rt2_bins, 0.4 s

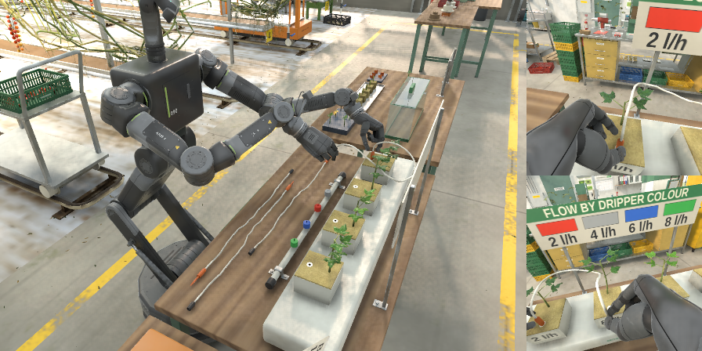R 623 85 252, 31 60 -74, 88 -47 0, 0, tips 15 37 125, 17 54 126, 6 44 68, -10 41 61, -21 40 55. L 705 303 179, 26 -58 -77, -91 -42 1, 10, tips 15 -29 124, 15 -65 125, 7 -44 74, -10 -41 65, -22 -40 58. Base. Camera 954 -1012 917, -40 73 -56, 88 47 -1

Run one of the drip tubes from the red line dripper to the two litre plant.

0 114 103 70 133 126 119 254 128 128 128 128 128 128 128 128 128 128 128 129 128 128 129 119 146 160 128 128 128 225 128 128 128 128 128 128 128 128 128 128 129 128 129 129 129 128 128 128
